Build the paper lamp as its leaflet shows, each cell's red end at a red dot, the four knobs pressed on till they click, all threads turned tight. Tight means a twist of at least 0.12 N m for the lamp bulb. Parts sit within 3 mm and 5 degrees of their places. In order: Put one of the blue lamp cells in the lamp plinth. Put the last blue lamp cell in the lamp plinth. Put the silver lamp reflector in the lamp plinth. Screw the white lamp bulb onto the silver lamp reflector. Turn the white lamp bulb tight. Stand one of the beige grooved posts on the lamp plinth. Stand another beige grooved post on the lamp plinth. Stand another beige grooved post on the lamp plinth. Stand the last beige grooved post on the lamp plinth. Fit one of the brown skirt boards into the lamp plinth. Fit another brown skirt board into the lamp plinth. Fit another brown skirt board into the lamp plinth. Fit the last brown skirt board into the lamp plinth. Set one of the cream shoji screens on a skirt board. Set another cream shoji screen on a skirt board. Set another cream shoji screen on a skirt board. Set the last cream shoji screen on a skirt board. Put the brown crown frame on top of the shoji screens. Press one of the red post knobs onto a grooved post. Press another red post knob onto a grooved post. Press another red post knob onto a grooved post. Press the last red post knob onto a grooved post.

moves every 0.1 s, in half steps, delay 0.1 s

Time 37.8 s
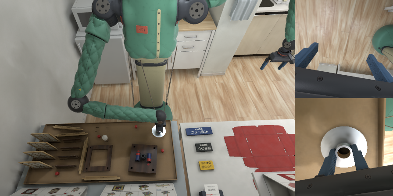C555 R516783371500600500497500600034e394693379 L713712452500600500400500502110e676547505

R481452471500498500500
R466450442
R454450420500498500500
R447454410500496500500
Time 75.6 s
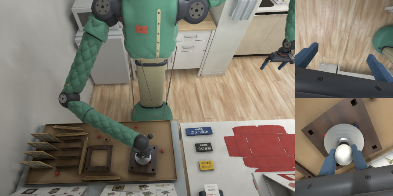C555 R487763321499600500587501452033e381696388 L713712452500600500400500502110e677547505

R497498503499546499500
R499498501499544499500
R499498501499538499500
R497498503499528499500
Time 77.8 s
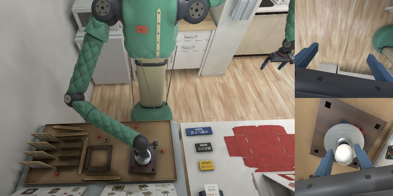C555 R487763321499600500549501413046e383701393 L713712452500600500400500502110e677547505

R499464501
R499446501500500500496
R500438503
R491444505497498500496
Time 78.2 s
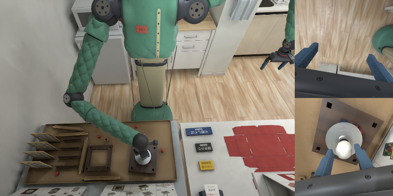C555 R487755321499600500549501413042e382699391 L713712452500600500400500502110e677547505

R474460507496492501500
R449478512493486501496e454478509
R423496519489478500500e428474528
R403508527484472501500e410472547
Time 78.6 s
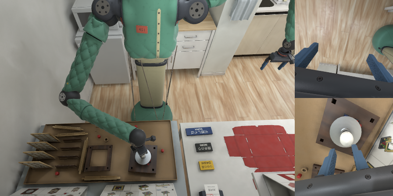C555 R477748323499600494558496418035e371694395 L713712452500600500400500502110e676547505

R391516529483470502500e404468558
R390520528483468502500e408466563
R388522529483468505500e409462567
R390522531481468506497e412456570
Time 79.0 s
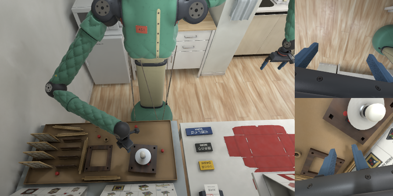C555 R457752329499598483573489433035e349686410 L713711452500600500400500502110e677547505

R393520528481468506500e419454569
R388522529483470508500e423452573
R387524531481470509500e428448575
R388522529481470509500
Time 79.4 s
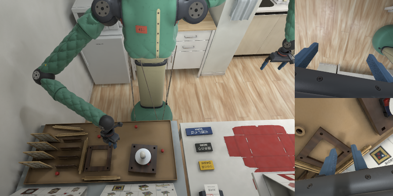C555 R430758336499594467589486457032e332675427 L713712452500600500400500502110e677548505

R388522529483470511500
R387520528481470512500
R388522529481470512500
R391524529482472513500e459444562
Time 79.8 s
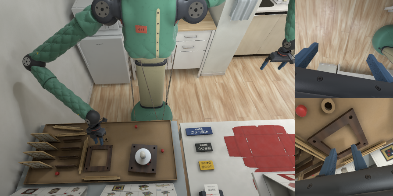C555 R406763342500589455597489480032e320663444 L713712452500600500400500502110e677548505

R390526531481474515500e465446557
R401530526482476513500
R420534522487480512500
R446534515491488508500
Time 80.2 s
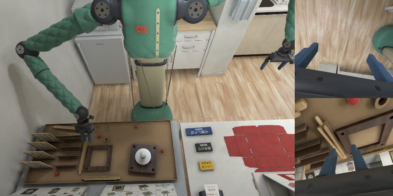C555 R388769347500584445600498497032e314654455 L713712452500600500400500502110e677548505

R474534507496494504500
R491526502
R499510501
R499500501
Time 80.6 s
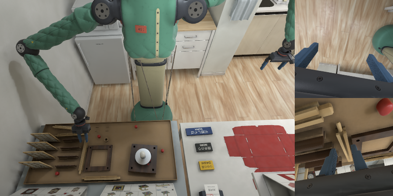C555 R382775348500582443600501502032e314655455 L713712452500600500400500502110e677548505

hold
hold
R499508501499500499500
R500520500
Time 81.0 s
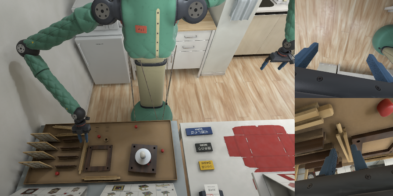C555 R382775348500582443600500501032e314656455 L713712452500600500400500502110e677548505

R500528500
R500530500
R500530503
R497524503
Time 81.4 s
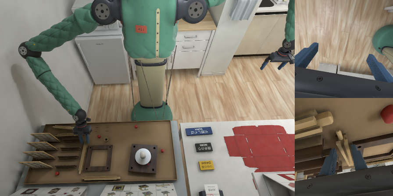C555 R383782348501582443600500501032e316660454 L713712452500600500400500502110e677548505

R500512503
hold
hold
R499498501500500500467
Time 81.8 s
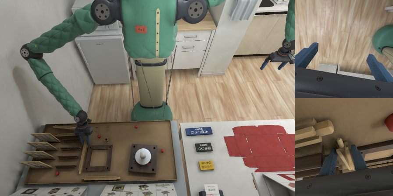C555 R383784348501582443600500501032e317662454 L713712452500600500400500502110e677548505

hold
hold
hold
hold
hold
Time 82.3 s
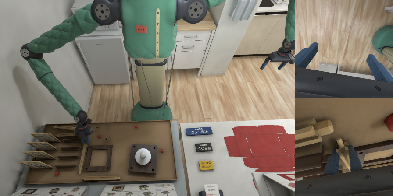C555 R383784348501582442600500501021e317662454 L713712452500600500400500502110e677548505

R497478503
R499456501e490472498
R506446497500504492500e489466497
R514446492502510482500
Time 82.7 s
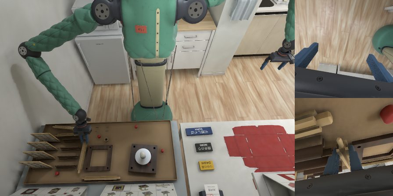C555 R383777348502582443600498500021e315657455 L713712452500600500400500502110e677548505

R538444482508518468500
R561442471513526455500
R579438462516530450500
R590436456519532447500
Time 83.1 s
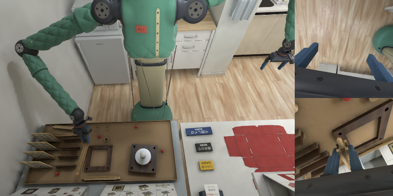C555 R398763340519584449591465477021e315654451 L713712452500600500400500502110e677548505

R591440454523532449500
R595438453526532449500
R595438456529532449500e522516444
R592438456532530452500
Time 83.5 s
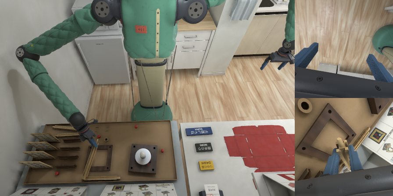C555 R416752331538582458567444451021e318658442 L713712452500600500400500502110e677548505

R594438454534530455500
R595438456537530455500
R592438456540528458500
R591436454541528459500
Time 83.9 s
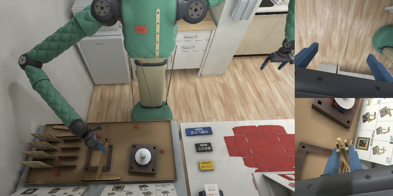C555 R440737319559576471530447421021e326664429 L713712452500600500400500502110e677548505

R591438457544528462500e548532431
R594438457547526462500e555532427
R591442457551524464500e560534429
R585450460551522467500e562534432
